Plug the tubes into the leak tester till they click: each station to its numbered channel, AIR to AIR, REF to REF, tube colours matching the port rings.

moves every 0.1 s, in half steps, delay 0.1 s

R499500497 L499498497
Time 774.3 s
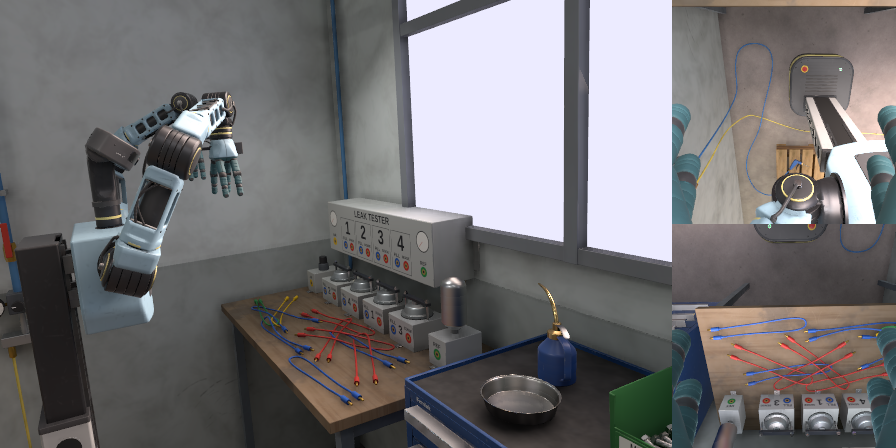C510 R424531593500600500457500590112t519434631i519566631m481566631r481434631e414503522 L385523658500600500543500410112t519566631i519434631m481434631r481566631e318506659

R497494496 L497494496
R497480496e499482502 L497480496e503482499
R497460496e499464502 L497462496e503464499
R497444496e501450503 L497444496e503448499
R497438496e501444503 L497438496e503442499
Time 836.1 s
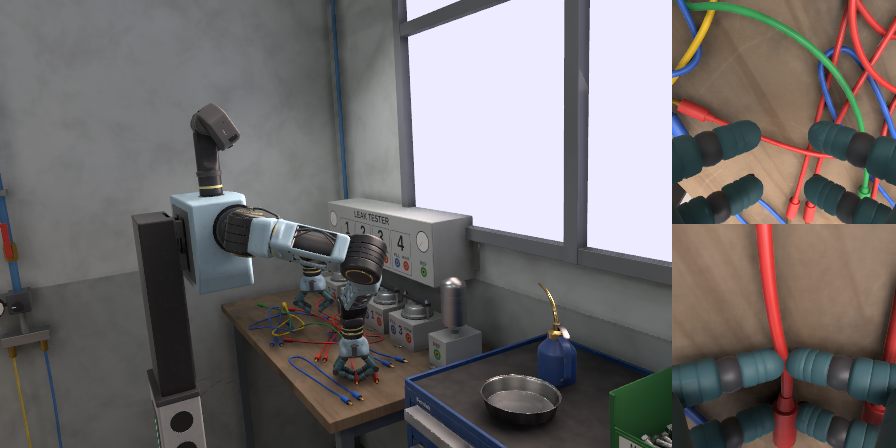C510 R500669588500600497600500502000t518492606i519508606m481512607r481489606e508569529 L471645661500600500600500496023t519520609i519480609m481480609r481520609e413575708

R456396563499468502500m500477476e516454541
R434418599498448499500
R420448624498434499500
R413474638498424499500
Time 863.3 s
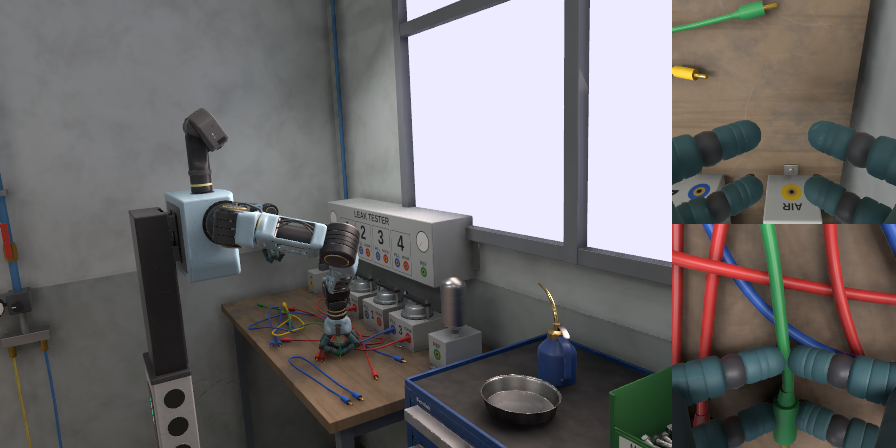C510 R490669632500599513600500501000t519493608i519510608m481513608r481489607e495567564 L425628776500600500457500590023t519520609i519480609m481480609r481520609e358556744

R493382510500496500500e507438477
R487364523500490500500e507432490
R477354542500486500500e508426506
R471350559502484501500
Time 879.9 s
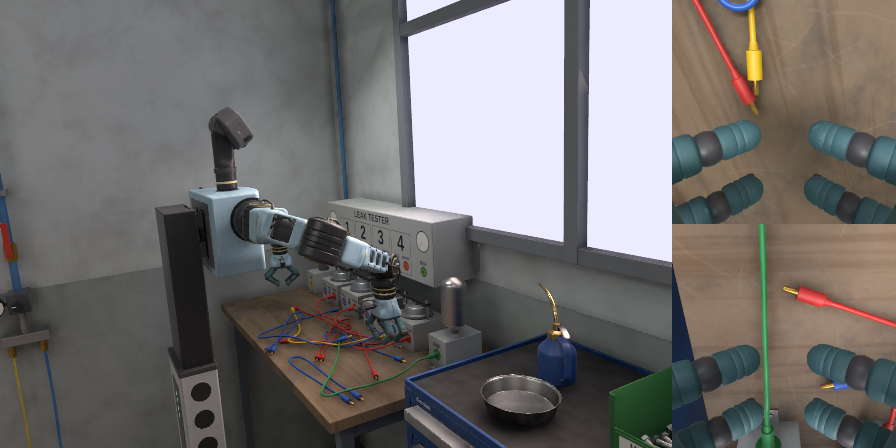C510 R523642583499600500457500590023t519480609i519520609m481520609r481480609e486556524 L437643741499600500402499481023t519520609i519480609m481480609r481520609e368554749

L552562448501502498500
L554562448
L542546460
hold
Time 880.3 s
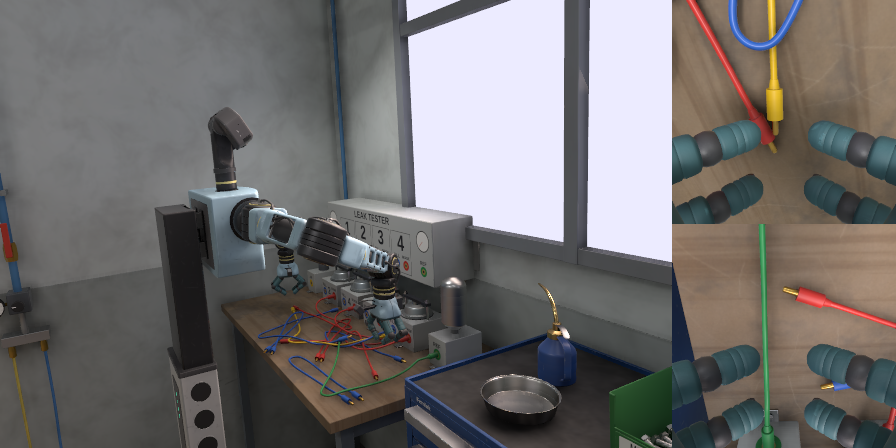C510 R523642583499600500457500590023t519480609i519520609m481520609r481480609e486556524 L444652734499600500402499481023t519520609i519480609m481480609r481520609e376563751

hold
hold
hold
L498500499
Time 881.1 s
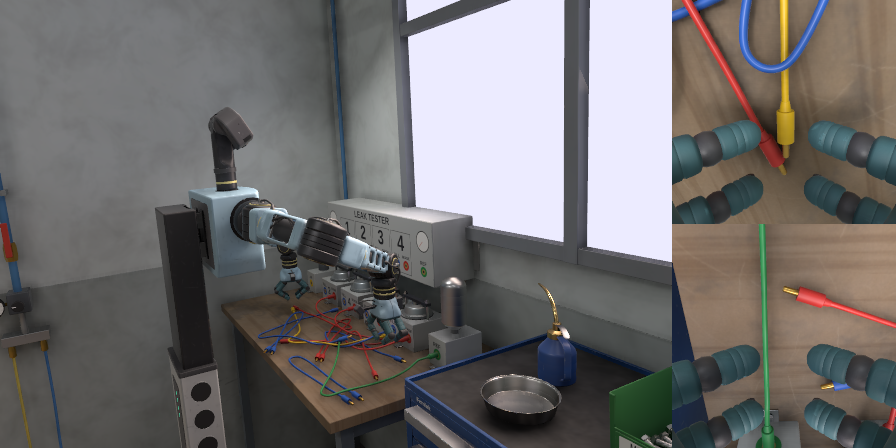C510 R523642583499600500457500590023t519480609i519520609m481520609r481480609e486556524 L446656732500600500402500481023t519520609i519480609m481480609r481520609e380567751

L496566480508494502500
L496562485
L495552491
L485536495
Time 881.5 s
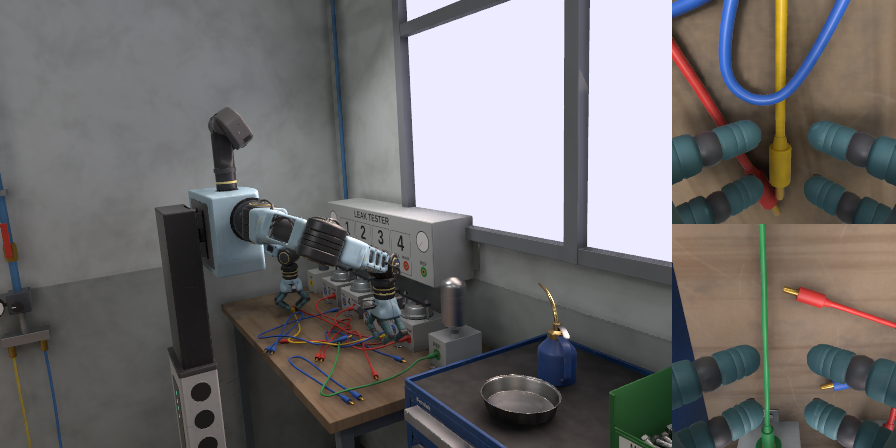C510 R523642583499600500457500590023t519480609i519520609m481520609r481480609e486556524 L446665729499600504402499478023t519520609i519480609m481480609r481520609e383572750

L474522494501500498500
L463512493
L461508492
L476510495
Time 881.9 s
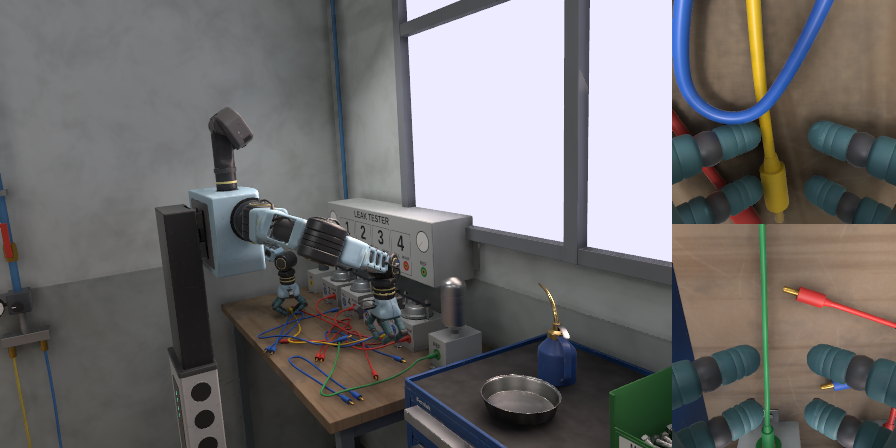C510 R523642583499600500457500590023t519480609i519520609m481520609r481480609e486556524 L442669728499600504402500478023t519520609i519480609m481480609r481520609e383574750

L492512498
L500514500
Lt500496501i500504501m500505500r500495500
hold
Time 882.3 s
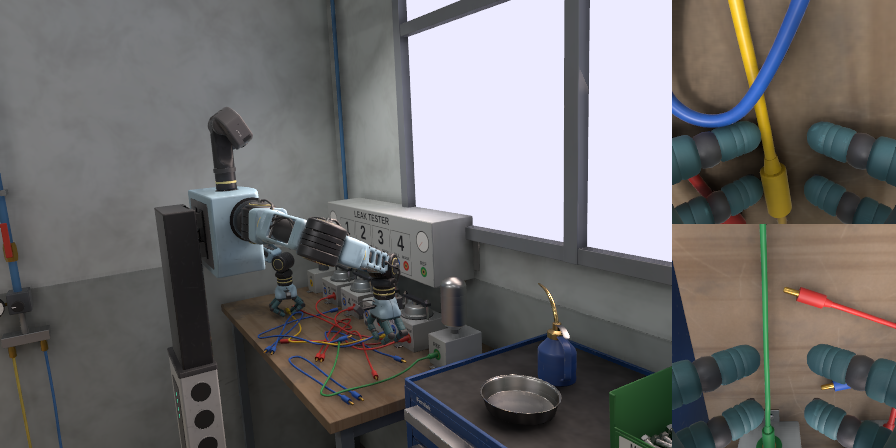C510 R523642583499600500457500590023t519480609i519520609m481520609r481480609e486556524 L440670728499600504402500478022t519519608i519480608m481480609r481520609e381573750

Li500504501m500505500r500495500
L499510502t500496501i500504501m500505500r500495500
Lm500505500r500495500
Lt500497502i500503502m500500501r500500501
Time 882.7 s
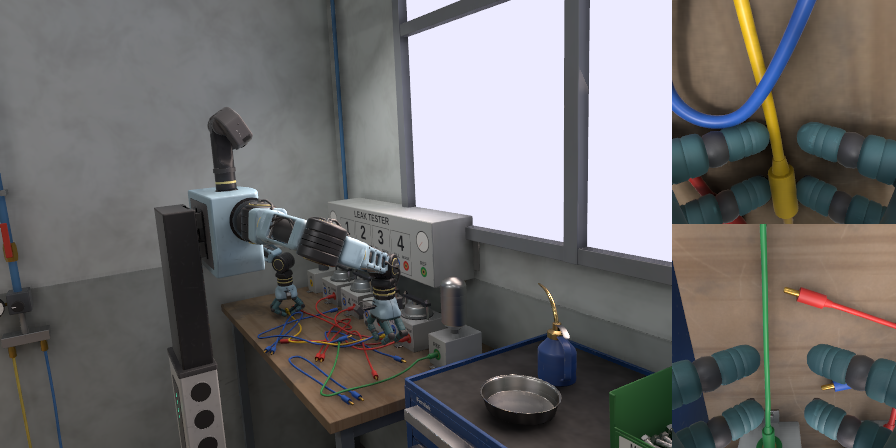C510 R523642583499600500457500590023t519480609i519520609m481520609r481480609e486556524 L441670728499600504402500478012t519513607i519485607m481486609r481514609e382573750

Lt500497501i500503501m500499500r500501500
Lt500496501i500504501
Lt500496501
Lt500497502i500503502
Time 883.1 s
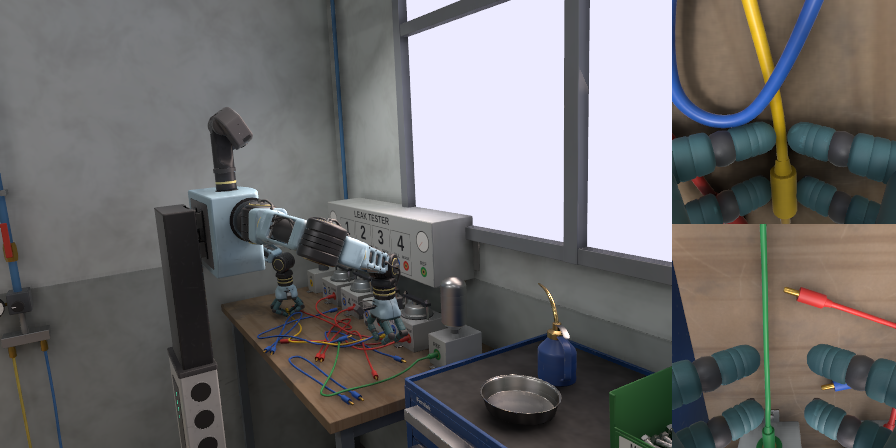C510 R523642583499600500457500590023t519480609i519520609m481520609r481480609e486556524 L441670728499600504402500478004t519509607i519489607m481486608r481514608e382573750

Lt500497502i500503502
Lt500500501i500499501
Lt500494496i500510494m500512493r500488493
Lt500488489i500519483m500521482r500479482
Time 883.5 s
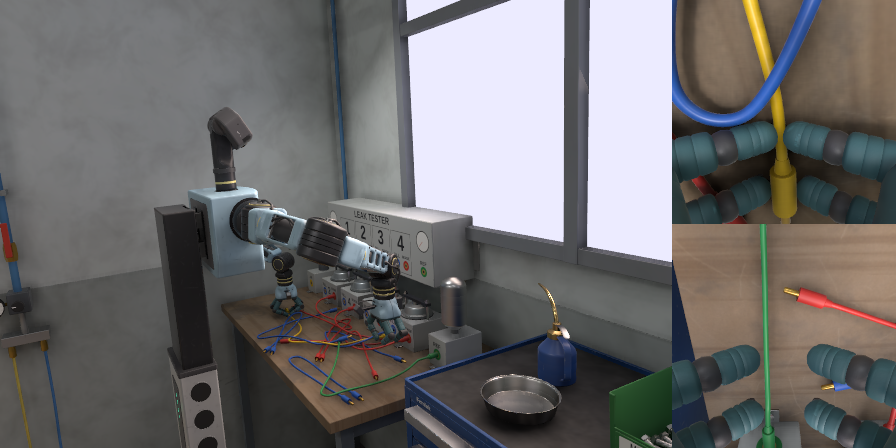C510 R523642583499600500457500590023t519480609i519520609m481520609r481480609e486556524 L441670728500600503402500478002t519507608i519489608m481485609r481515609e382573750

Lt500484484i500524474m500525473r500475473
Li500523475m500523474r500476474
Lt500485486i500523476m500523475r500477475
hold
hold
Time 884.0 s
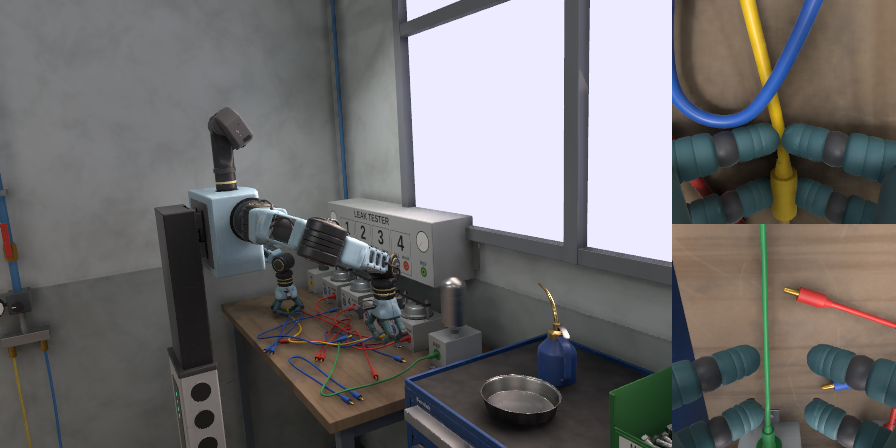C510 R523642583499600500457500590023t519480609i519520609m481520609r481480609e486556524 L441670728499600504402500478000t519506606i519490606m481489607r481512607e382574750

L496468503
L496430505
L492384512500506500500
L483358516500512500500
L474342530500518500500
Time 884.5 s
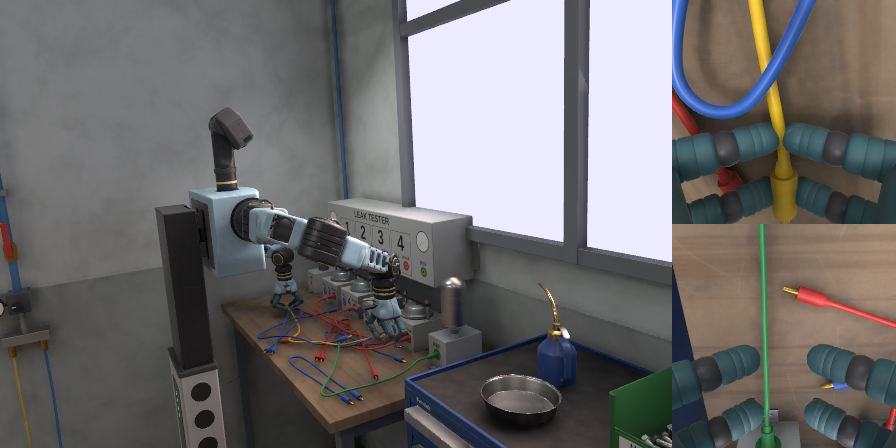C510 R523642584499600500457500590023t519480609i519520609m481520609r481480609e486556524 L440663729499600504402500479000t519506607i519490607m481489607r481512607e379569750

L466338539498522499500
L458338551496526498500t500485485
L452340557495528497500e403398453
L451342560494532495500
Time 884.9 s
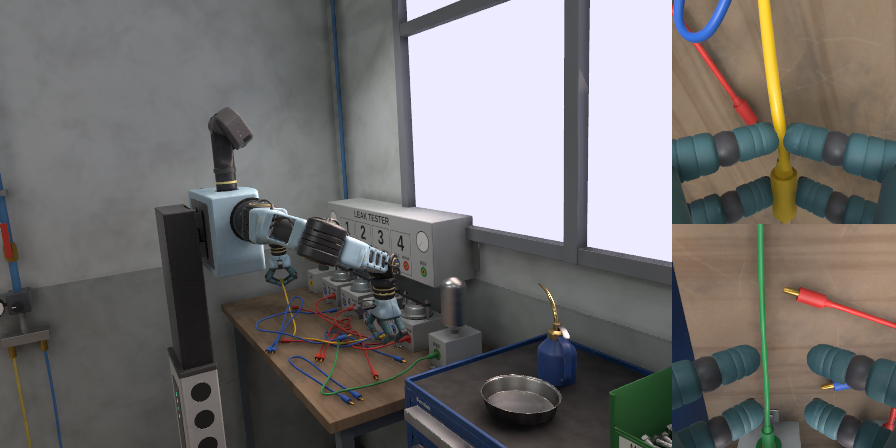C510 R523642583499600500457500590023t519480609i519520609m481520609r481480609e486556524 L436638734501600504401501489000t519507607i519490607m481489607r481512607e367553749

L449342560492534494500
L449342560490536493500
L449342560490538493500
L451340560493538492500
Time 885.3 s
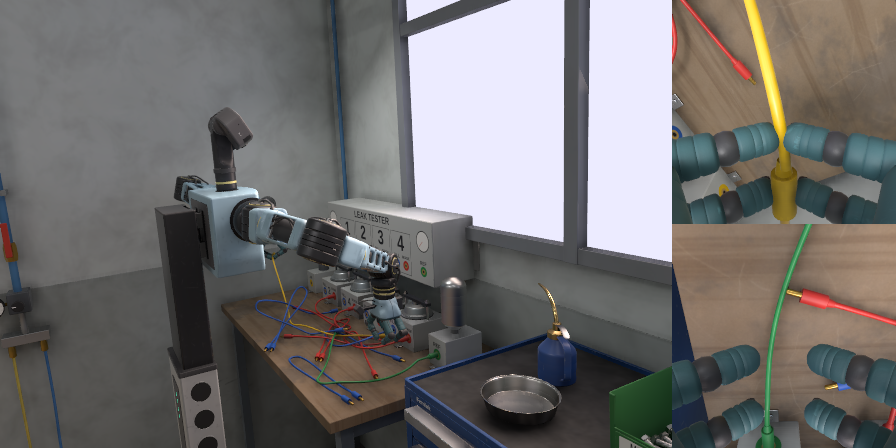C510 R523642583499600500457500590023t519480609i519520609m481520609r481480609e486556524 L429614744504600500400504506000t519507607i519490607m481489607r481512607e353540739

L451340560493540492500
L448340561494542490500e470502470
L450344562494542490500e487510489
L455366574495542493500
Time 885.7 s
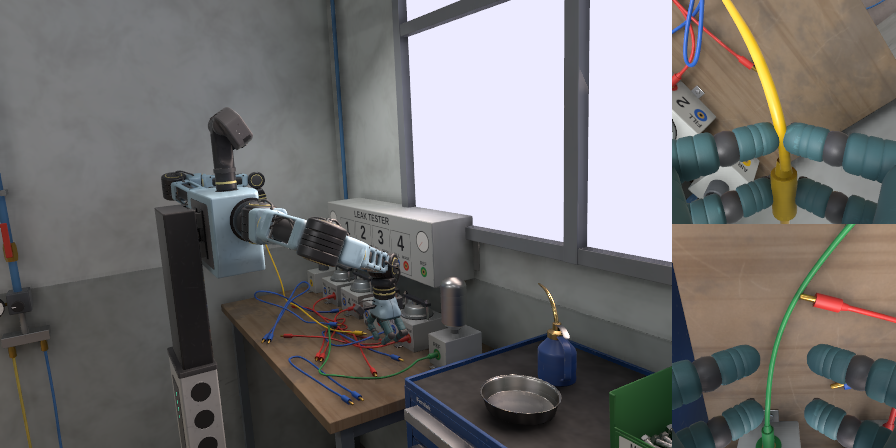C510 R523642583499600500457500590023t519480609i519520609m481520609r481480609e486556524 L422590753508600496404509526000t519507607i519490607m481489607r481512607e345536731

L467404582496544494500
L494484577499544497500
L519562567504544502500
L536620553506542505500
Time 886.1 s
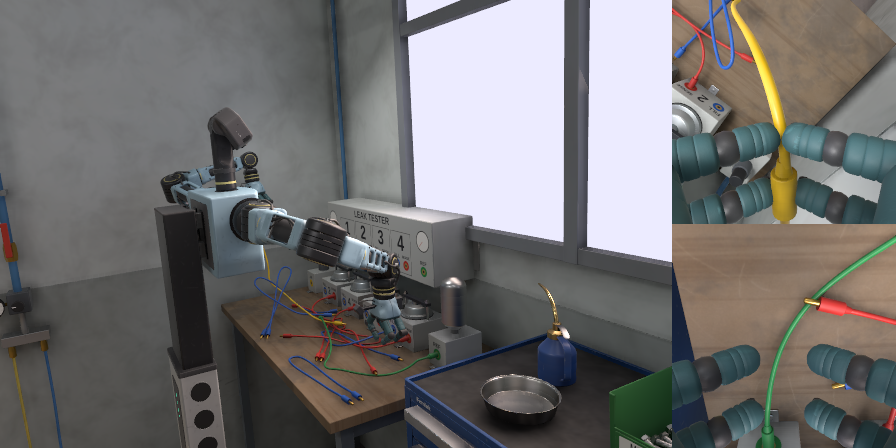C510 R523642583499600500457500590023t519480609i519520609m481520609r481480609e486556524 L416573765510599491413513547000t519507607i519490607m481489607r481512607e347538733

L545648544508542506500
L548658539508540506500
L549662537508540506500
L549662537508538506500
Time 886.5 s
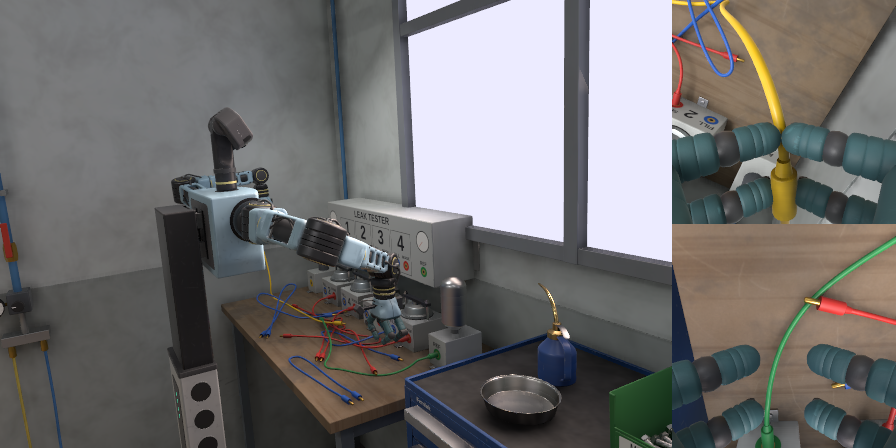C510 R523642583499600500457500590023t519480609i519520609m481520609r481480609e486556524 L423593773505600492425509565000t519507607i519490607m481489607r481512607e353541740

L549664537508538506500
L549664537508536506500
L551664538508534506500
L551664538506532505500
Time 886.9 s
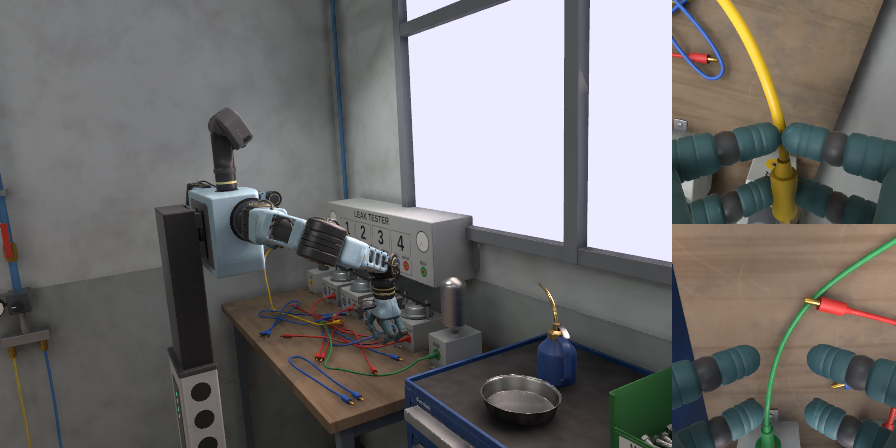C510 R523642583499600500457500590023t519480609i519520609m481520609r481480609e486556524 L430619780500600495439504579000t519507607i519490607m481489607r481512607e364549747

L551662536505528503500
L554654535505524503500
L553642533504520502500e601582507
L554620531504516500500
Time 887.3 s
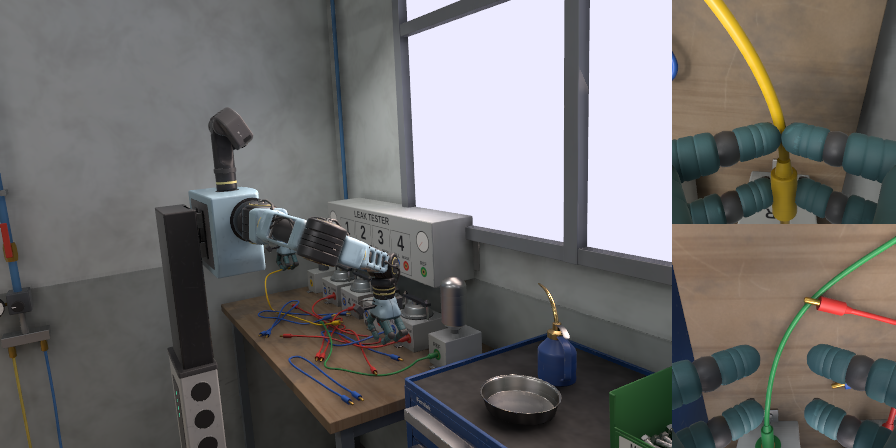C510 R523642583499600500457500590023t519480609i519520609m481520609r481480609e486556524 L438644786497600496452502588000t519507607i519491607m481489607r481512607e378562752

L549598526
L536562517503506499500
L521534508
hold
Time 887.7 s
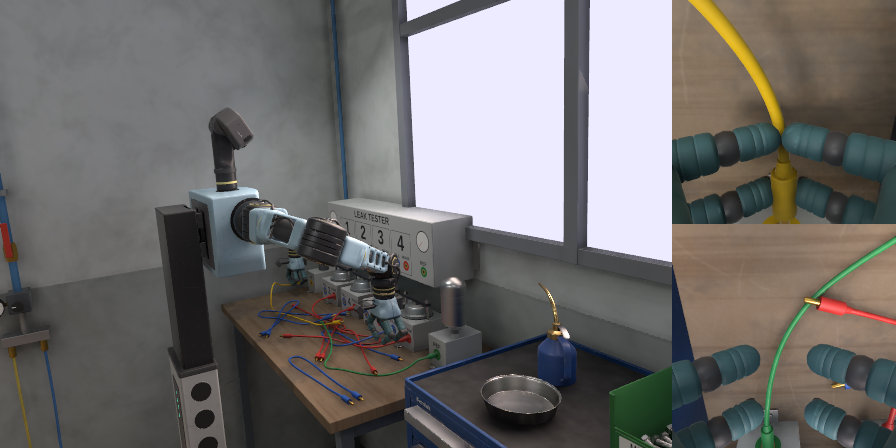C510 R523642583499600500457500590023t519480609i519520609m481520609r481480609e486556524 L446660790496600497458501591000t519507607i519491607m481489607r481512607e392572751

hold
hold
hold
hold
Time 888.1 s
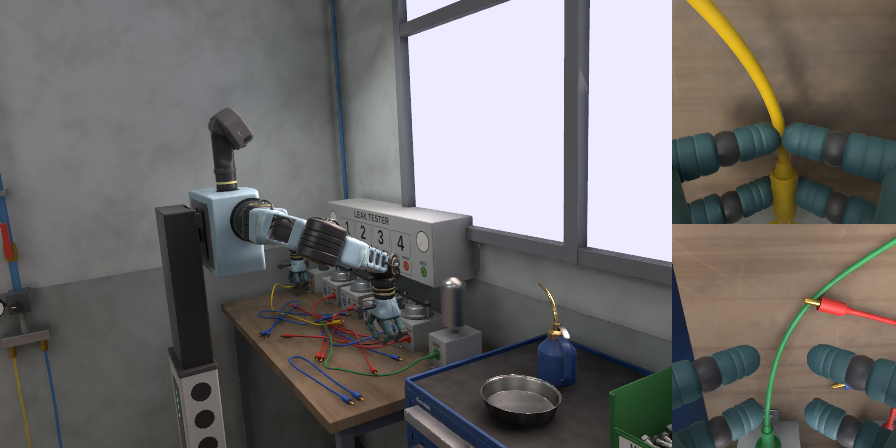C510 R523642583499600500457500590023t519480609i519520609m481520609r481480609e486556524 L447662791496600498458500591000t519507607i519491607m481489607r481512607e394573751

hold
hold
L500498500
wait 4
L505500498
L512500499501500503500
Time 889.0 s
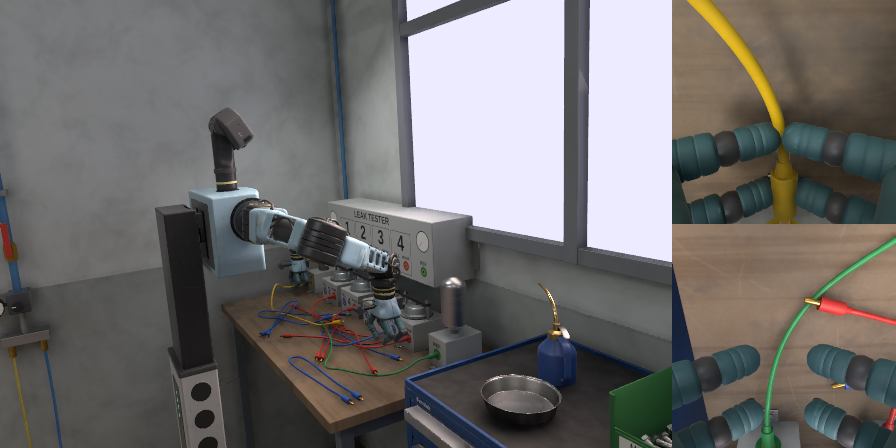C510 R523642583499600500457500590023t519480609i519520609m481520609r481480609e486556524 L448662791496600498458500591000t519507607i519491607m481489607r481512607e394573751

L515500501
L518498504
L517498506
L516498508
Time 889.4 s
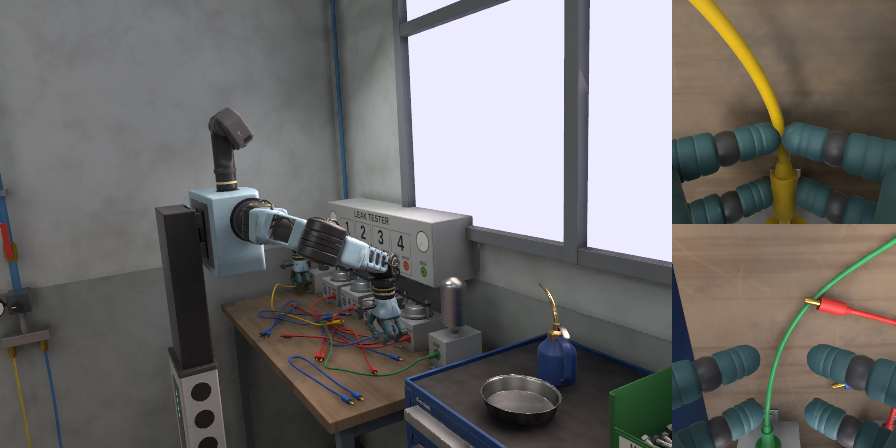C510 R523642583499600500457500590023t519480609i519520609m481520609r481480609e486556524 L450662791495600498458500591000t519507607i519491607m481489607r481512607e397574750

L516500508502500496500
L519500507504500491500
L522500509505500489500
L524500510
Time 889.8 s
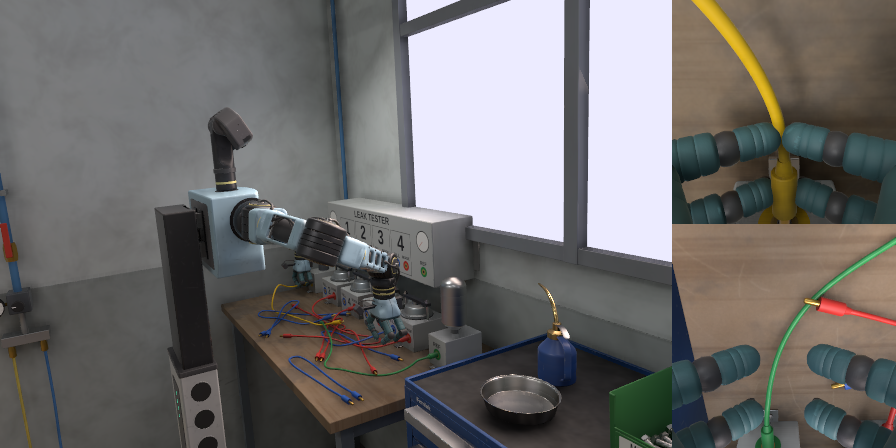C510 R523642583499600500457500590023t519480609i519520609m481520609r481480609e486556524 L452662793496600498458500591000t519507607i519491607m481489607r481512607e400575750

L524498510503500495500
L526496510
hold
hold
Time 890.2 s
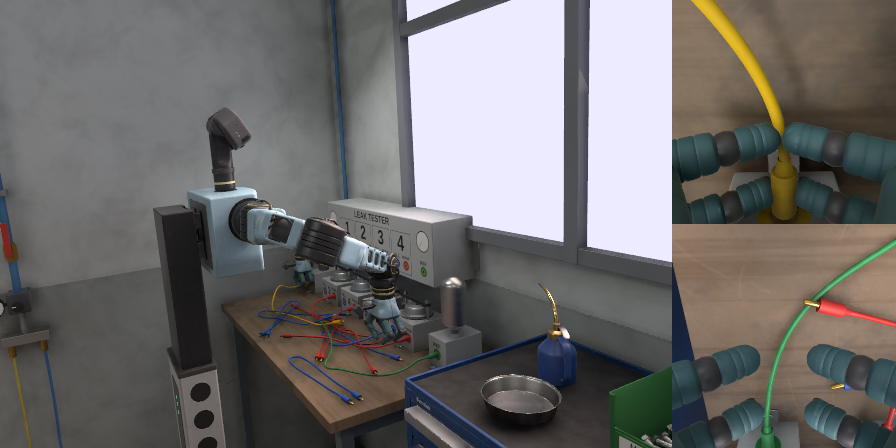C510 R523642583500600500457500590023t519480609i519520609m481520609r481480609e486556524 L453663793500600500458500591000t519507607i519491607m481489607r481512607e401576750

L517498506
hold
hold
hold
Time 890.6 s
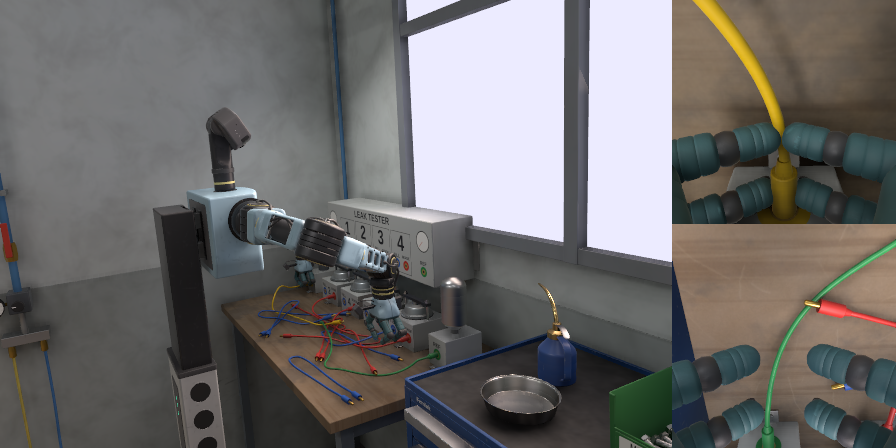C510 R522642583500600500457500590023t519480609i519520609m481520609r481480609e486556524 L454662794500600501458499591000t519507607i519491606m481489607r481512607e402576749

R488506539500496500500 L508498502
R472508575500490500500 L499498497t500490491i500517484m500518483r500482483
R454512618500476500500 L497498496t500503498i500503496m500505495r500495495
R441514640499462502500 L497498496t500512502i500491502m500493501r500506501
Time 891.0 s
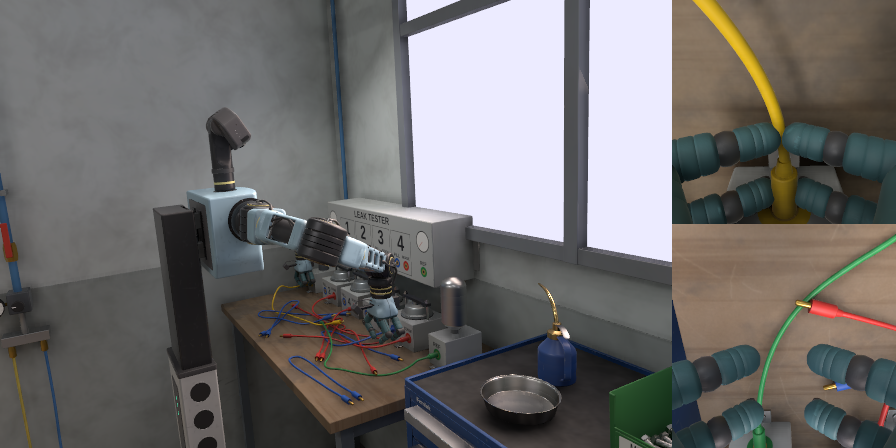C510 R521642587500600500455500590023t519480609i519520609m481520609r481480609e488557526 L454662794500600501458499591000t519507607i519491606m481489607r481512607e401576750

R430514653500448500500e591520606 L497498496t500513503i500489503m500491502r500507502
R425514659502438501500e590522626 L495496496t500513504i500487504m500491502r500507502
R422512660502430501500e582524642 L490490493t500505501i500493502m500495501r500506501
R422512660502424501500e572522655 L482478491t500501500i500498501m500499500r500502500
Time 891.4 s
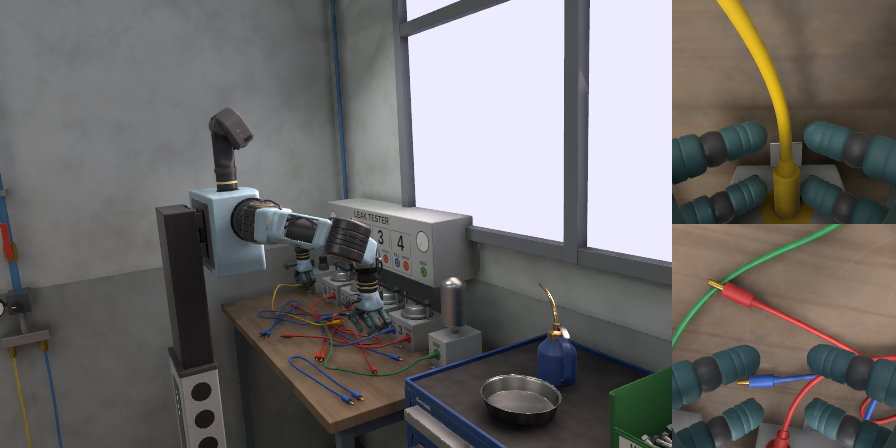C510 R512644610500600499436500577023t519480609i519520609m481520609r481480609e502560540 L455662794500600500458500591021t519519609i519482608m481481609r481518609e399575750

R422512660502418501500 L477456487t500498500i500501500
R424514661502416501500 L475436479r500499500
R424514661503416499500 L480420464500498500500
R426514662504418500500 L490414448498496499500r500499500
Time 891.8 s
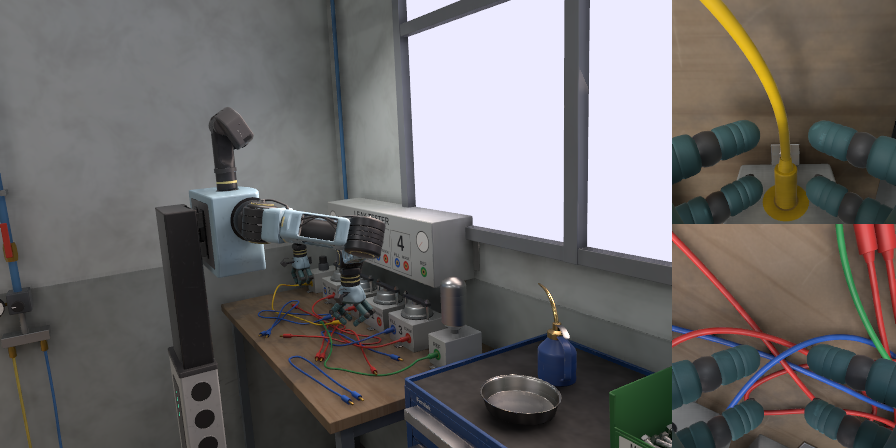C510 R500647635499600499410500544023t519480609i519520609m481520609r481480609e512564565 L452657792500600501458499591023t519520609i519480609m481480609r481521609e393572751

R425514664504422500500 L499420437
R426512662504428502500e468520671 L506434436
R427512660502436501500 L508456453
R427512654502446501500
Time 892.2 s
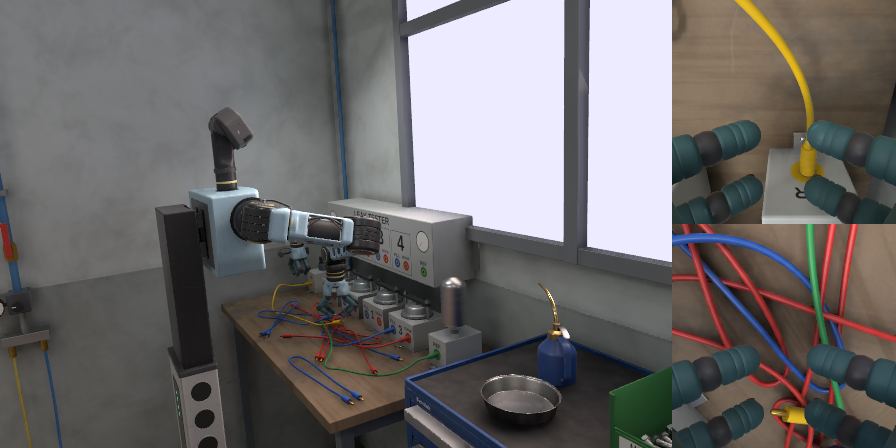C510 R489649661500600499400500503023t519480609i519520609m481520609r481480609e511568592 L451645784501600501457500590023t519519609i519480609m481480609r481520609e385565752

R435510638504460500500 L503490486
R447508614504474500500
R464504574
R482502538
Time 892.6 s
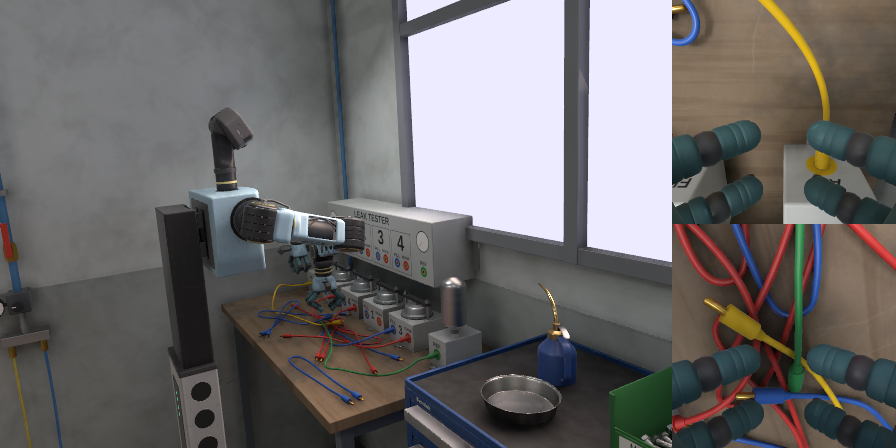C510 R478651683499600499403499478023t519480609i519520609m481520609r481480609e501572614 L451643781500600500457500590023t519519609i519480609m481480609r481520609e384564752

hold
hold
hold
hold
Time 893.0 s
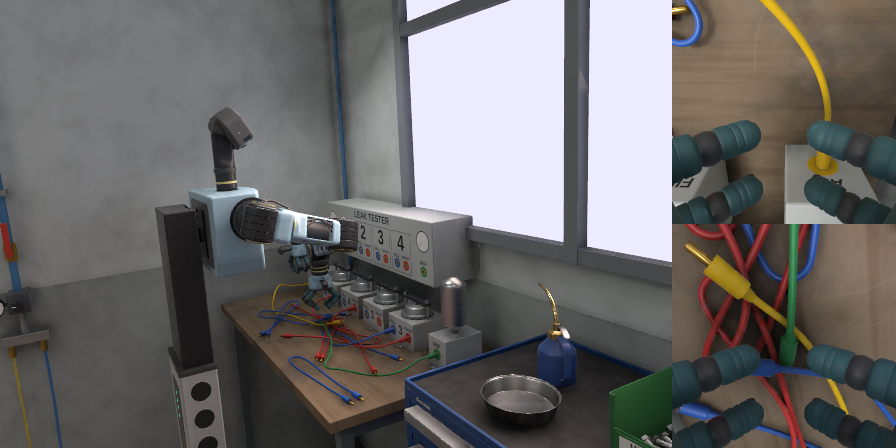C510 R476651688499600500403499475023t519480609i519520609m481520609r481480609e498573619 L451642781500600500457500590023t519519609i519480609m481480609r481520609e384564752

hold
hold
hold
L498498495
hold
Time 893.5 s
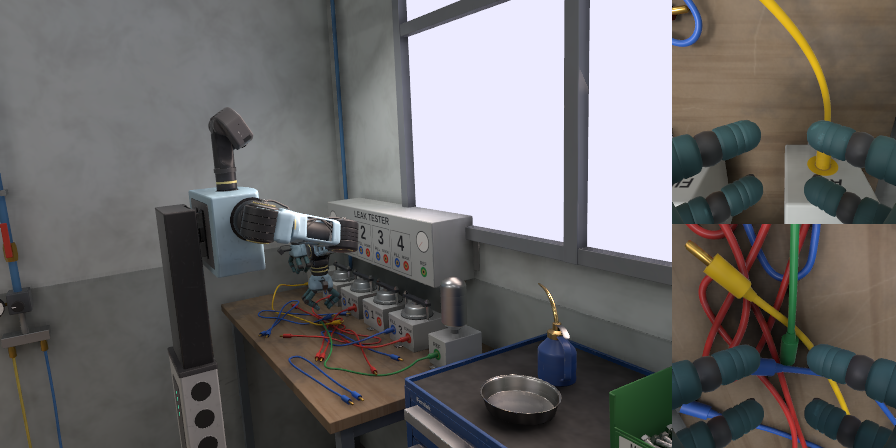C510 R476652688499600500403499475023t519480609i519520609m481520609r481480609e498573619 L451643781500600500457500590023t519519609i519480609m481480609r481520609e384564752

hold
hold
R507500463
R513500428500502500500
R519504387500504500500e555486415
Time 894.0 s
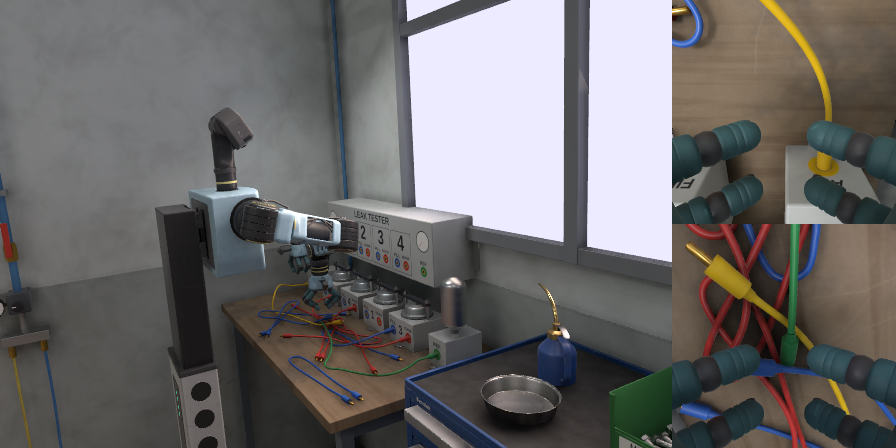C510 R476652688500600500403499475023t519480609i519520609m481520609r481480609e499573618 L451643781500600500457500590023t519519609i519480609m481480609r481520609e383564752

R521512370500506500500 L500496496
R517538384500508500500
R512566412
R505578449498506499500
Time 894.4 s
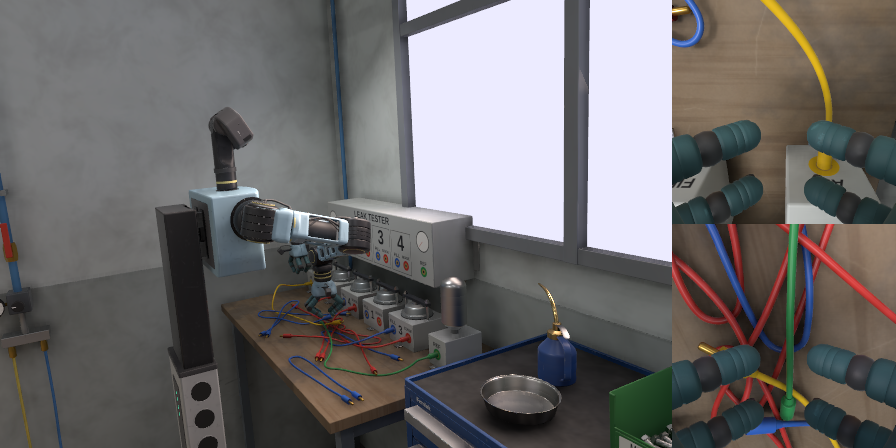C510 R480653671500600501402500478023t519480609i519520609m481520609r481480609e507571604 L451642780500600500457500590023t519519609i519480609m481480609r481520609e384564752

R501572474
R499550488
hold
R500510496
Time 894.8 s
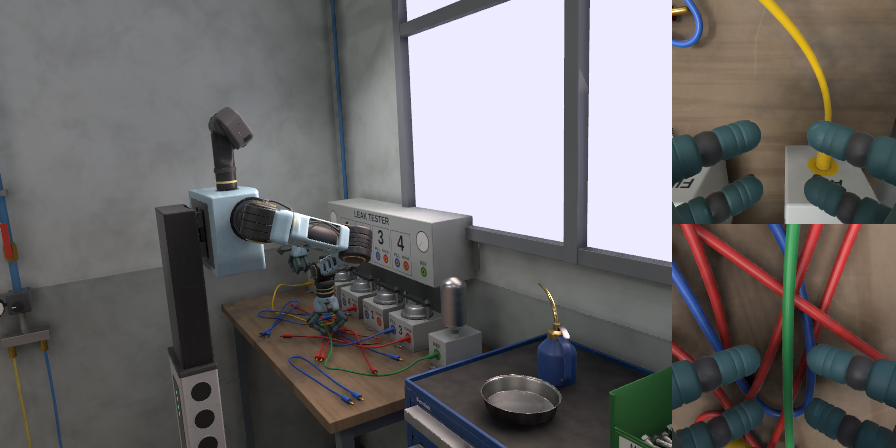C510 R480665665500600500402500480023t519480609i519520609m481520609r481480609e506576601 L451643781500600500457500590023t519519609i519480609m481480609r481520609e384564752

Rt500505500i500495500m500495500r500505500
hold
Rt500505500i500495500m500495500r500505500
Rt500505500i500495500m500495500r500505500
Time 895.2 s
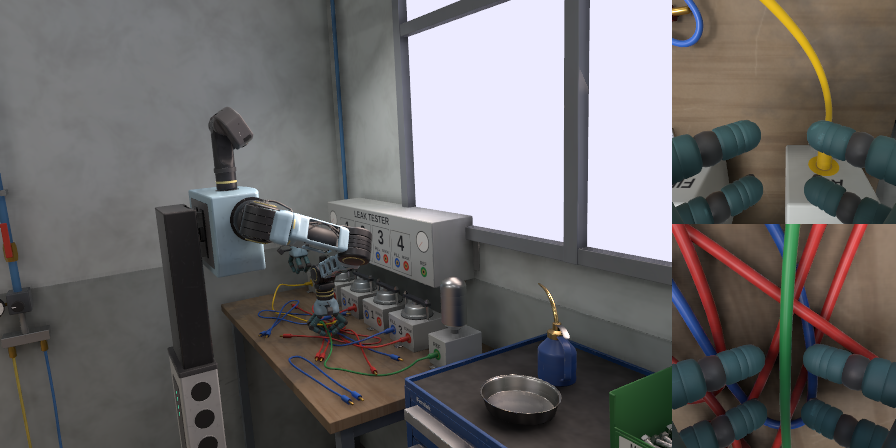C510 R480666664500600500402500481017t519484609i519517609m481517609r481483609e506577601 L451642781500600500457500590023t519519609i519480609m481480609r481520609e384564752

Rt500505500i500495500m500495500r500505500
Rt500505500i500495500m500495500r500505500
Rt500505500i500495500m500495500r500505500
Rt500505500i500495500m500495500r500505500
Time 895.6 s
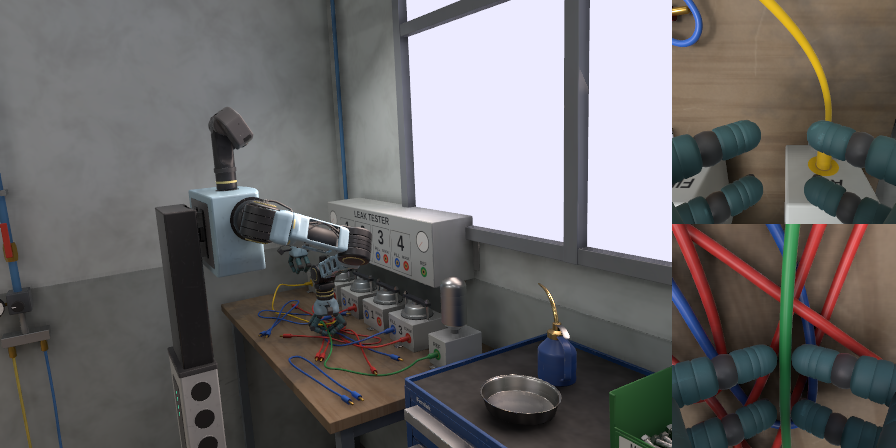C510 R480666664500600500402500481006t519489609i519511609m481511609r481489609e506577601 L451643781500600500457500590023t519519609i519480609m481480609r481520609e384564752

Rt500505500i500495500m500495500r500505500
Rt500501499i500499499m500496499r500506499
Rt500503497i500495497m500496497r500504497
Rt500506495i500492494m500492494r500507494
Rt500507495i500490493m500490492r500510492
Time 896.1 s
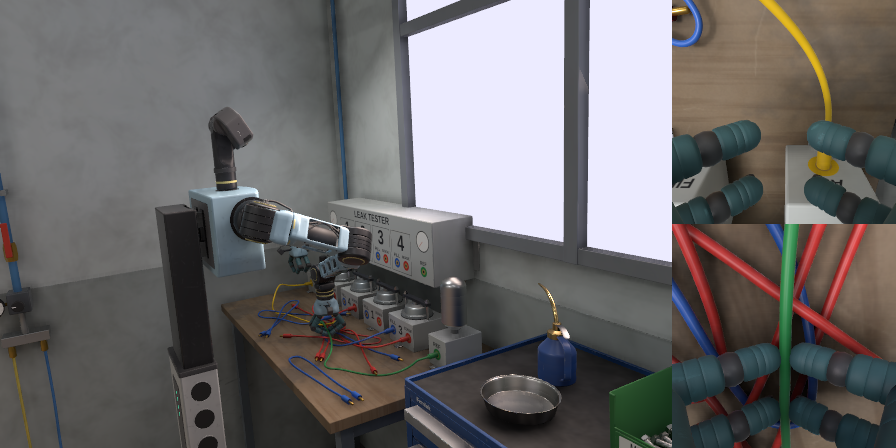C510 R480666664500600500402500481003t519491610i519510611m481510611r481490612e506577601 L451643781500600500457500590023t519519609i519480609m481480609r481520609e384564752

hold
hold
hold
R499464493
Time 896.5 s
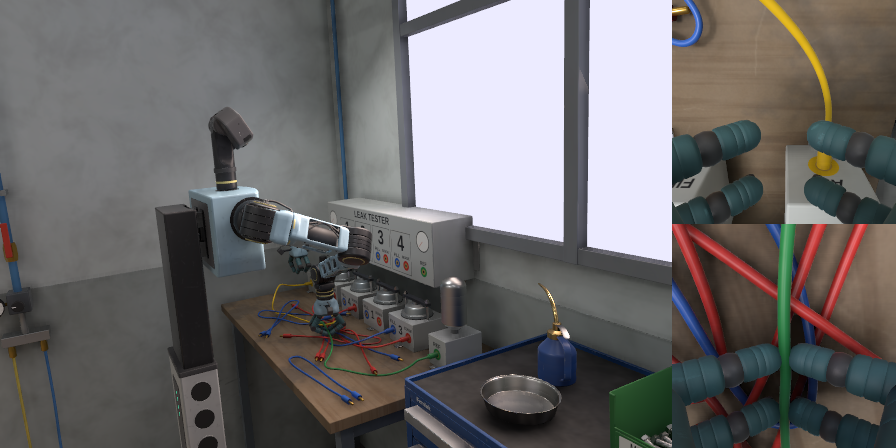C510 R480666664500600500402500481003t519491610i519510610m481510611r481490611e506577601 L451643781500600500457500590023t519519609i519480609m481480609r481520609e384564752

R503426486500502500500
R512390470500510500500e533438460
R520378454500524500500e536432440
R531388435500550500500e533440418
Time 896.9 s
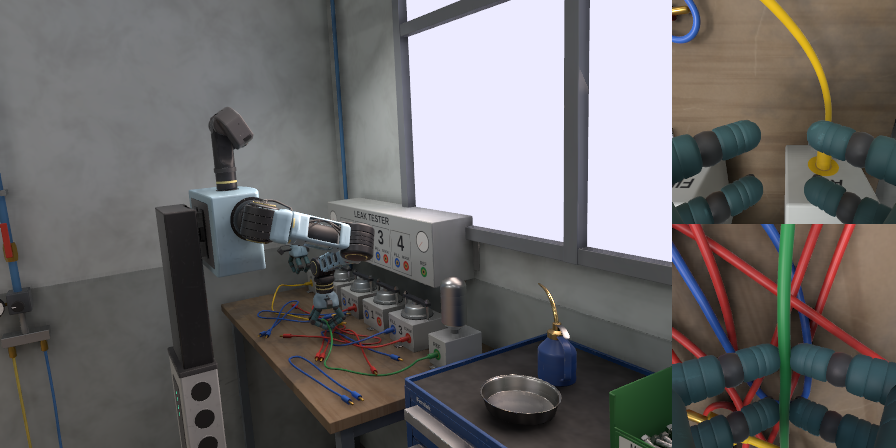C510 R481658663501600500402501482003t519491610i519510610m481510611r481490611e508572598 L451643781500600500457500590023t519519609i519480609m481480609r481520609e384564752

R542410423500578500500e526452406
R548436414499598502500
R551456414499608502500
R549470417499612502500
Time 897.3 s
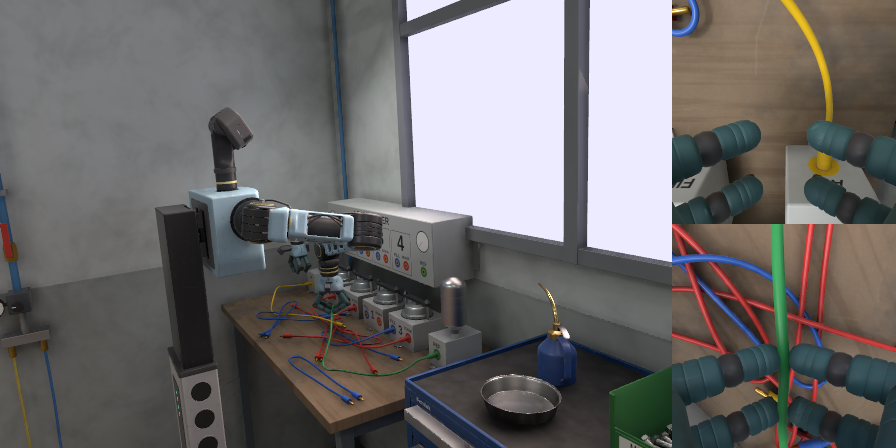C510 R487642653501600501401500515003t519491610i519510610m481510611r481490611e513564584 L451643781500600500457500590023t519519609i519480609m481480609r481520609e384564752

R547478421498612499500
R544484423498612499500
R540488426498612499500e487490418
R536494426500612500500
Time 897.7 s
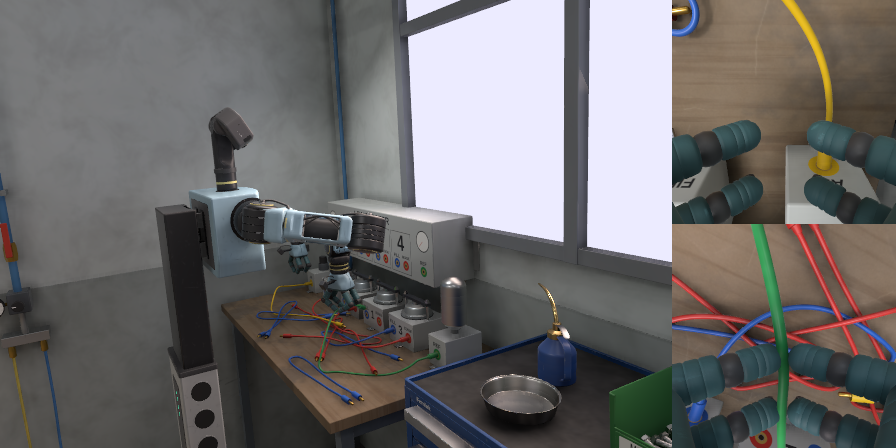C510 R495638640500600500427500568003t519491610i519510610m481510611r481490611e513563568 L451643781500600500457500590023t519519609i519480609m481480609r481520609e383564752

R531502426500612500500
R527510426500612500500
R522518426497612501500
R518524426497612501500
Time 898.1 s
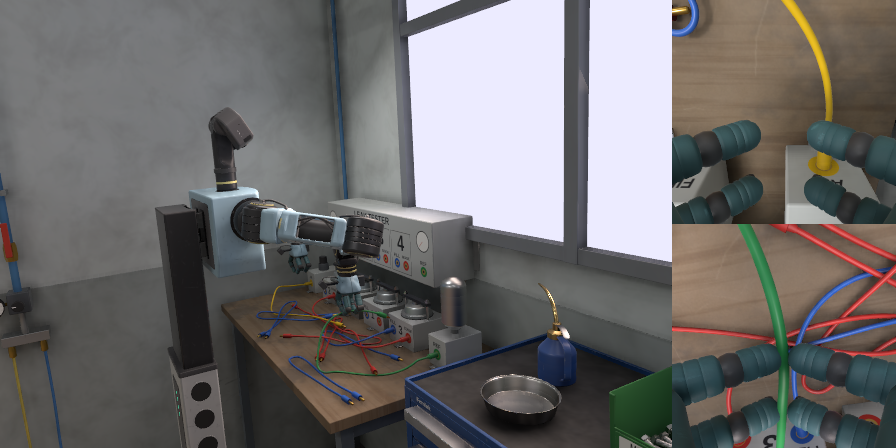C510 R500638629500600501479499598003t519491610i519510610m481510611r481490611e509562556 L451643781500600500457500590023t519519609i519480609m481480609r481520609e384564752

R513532427498612499500
R508538428498612499500
R503544430498612499500e467504444
R501548429498612499500
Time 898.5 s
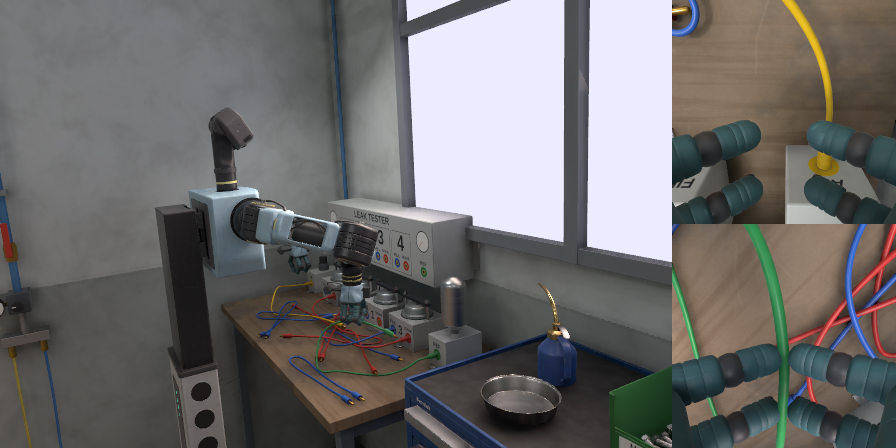C510 R503643618500600500538500592003t519491610i519510610m481510611r481490611e504564545 L451643781500600500457500590023t519519609i519480609m481480609r481520609e384564752

R500552427498612499500
R501558425498612499500
R500564422501612498500
R501572420499606497500
